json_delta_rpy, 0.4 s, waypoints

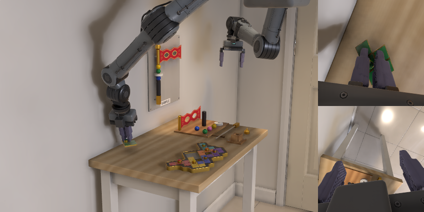R 364 -478 1006, 2 8 -100, -85 -53 -6, 94. L 478 295 814, 9 -33 -94, -97 -24 0, 13. Base. Camera -472 1593 1333, 51 -83 -24, -85 -52 -1

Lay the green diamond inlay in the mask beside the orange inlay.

{"right": {"position": {"x": 0.3, "y": -0.1, "z": 0.1}}, "left": {"position": {"x": -12.2, "y": -2.4, "z": 16.5}, "rotation": {"roll": 0.0, "pitch": 0.0, "yaw": 8.5}, "grip": 0.00}, "base": {"forward": -0.1, "left": 0.1, "turn_left": 0.0}}
